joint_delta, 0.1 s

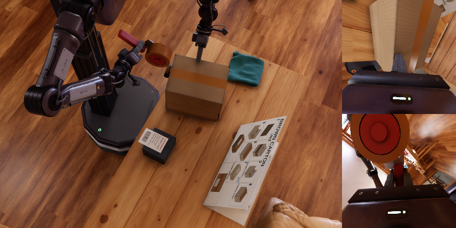R joints -8 84 -61 133 2 30 -28, 211 -66 335, 15 97 -17, -65 -3 -76, 22. L joints 83 35 -122 95 -23 9 -29, 453 16 213, 2 -59 -80, 3 -80 59, 0. Torso joints 933. Base. Camera 594 -910 1624, -12 40 -91, 96 28 0

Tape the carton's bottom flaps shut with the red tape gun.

R498493499493512505474490 L496495498494498497501504 B500500500
